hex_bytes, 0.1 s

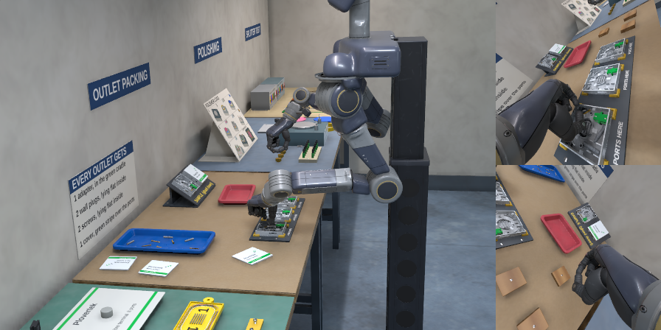R 89 630 2310, 0 100 0, -95 0 -31, 0, tips 17 40 106, 19 51 107, 6 43 69, -10 41 61, -21 40 55. L 26 731 1854, -2 97 23, 45 21 -87, 3, tips 18 -34 106, 18 -61 108, 6 -44 71, -10 -42 63, -22 -40 57. Base. Camera 756, -1 28 96, 100 4 0

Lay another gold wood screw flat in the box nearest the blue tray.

800800800800800800FFF8008008008008008008008008008008008008008008006F87BE7D37DA7B26DEF0F80080080080080080080080080080080181380A7FD811800800800
